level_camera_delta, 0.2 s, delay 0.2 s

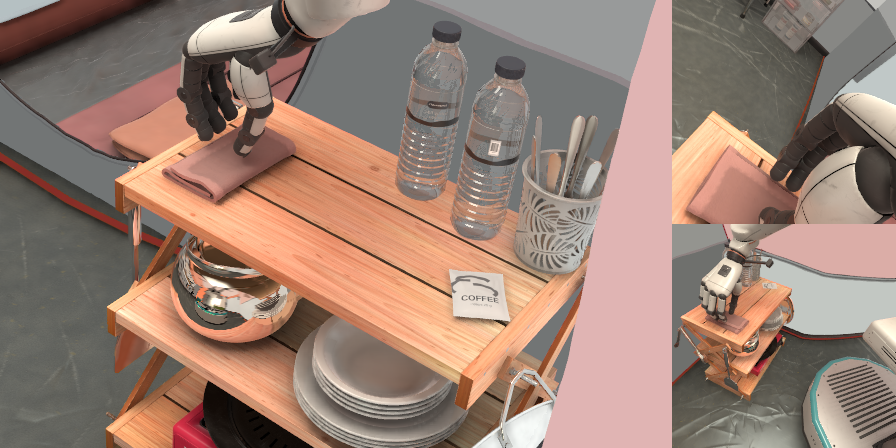R -64 724 1136, 1 100 9, -82 -5 58, 30, tips 22 41 176, 30 92 178, 6 92 178, -18 93 173, -39 96 155. Camera 1273, 6 60 80, 100 -10 0

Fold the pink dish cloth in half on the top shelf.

R495500503500500500499t500500500i500500500m500500500r500500500l500500500
